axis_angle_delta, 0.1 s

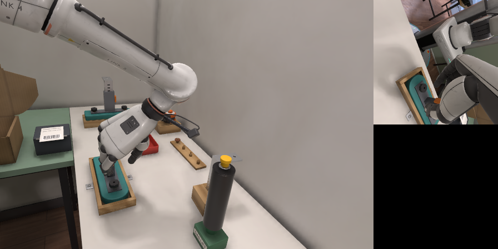R 514 -28 116, 13 47 -87, -99 2 -14, 30, tips 21 31 176, 21 103 178, 9 62 105, -14 57 93, -30 55 83. Base. Camera 252 -506 494, 68 62 -40, 70 -71 10

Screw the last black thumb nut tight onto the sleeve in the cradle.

position: 1.4 0.9 0.1; rotation: -0.16 -0.10 0.98 14.3; gripper: 3.0; thumb: 0.0 0.0 0.0; index: 0.1 -0.1 0.0; middle: 0.0 0.1 0.0; ring: 0.0 0.0 0.1; little: 0.0 0.1 0.1
base: 0.0 0.0 0.0
